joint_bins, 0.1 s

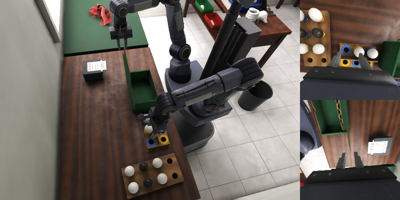R joints -11 12 4 78 -20 95 -66, 434 -225 240, -1 0 -100, 99 -17 -1, 25. L joints -27 9 -27 101 -16 59 -3, 450 251 129, 21 -3 -98, -16 -99 0, 56. Torso joints 353. Camera 636 579 944, -25 -50 -83, -92 38 5

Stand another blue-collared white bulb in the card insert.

128 128 128 128 128 128 128 58 140 130 124 120 134 129 110 129 128
